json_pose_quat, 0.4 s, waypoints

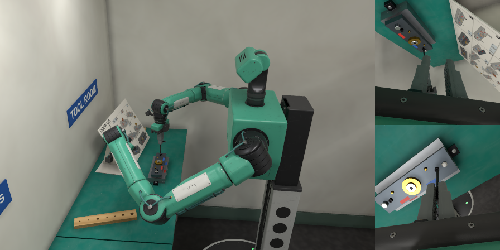R 492 -289 150, 0 0 -100, -41 -91 0, 4. L 608 -53 228, -11 -65 -75, 85 -44 27, 22. Base. Camera 247 1253 1071, 6 -88 -46, -100 -8 3
{"right": {"position": [0.492, -0.289, 0.150], "rotation": [0.000, -0.978, 0.208, -0.001], "gripper": 0.004}, "left": {"position": [0.608, -0.053, 0.228], "rotation": [0.281, 0.822, 0.446, -0.217], "gripper": 0.022}, "base": [0.000, 0.000, 0.000]}

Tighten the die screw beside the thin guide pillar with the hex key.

{"right": {"position": [0.493, -0.289, 0.149], "rotation": [0.000, -0.912, 0.411, 0.000], "gripper": 0.000}}
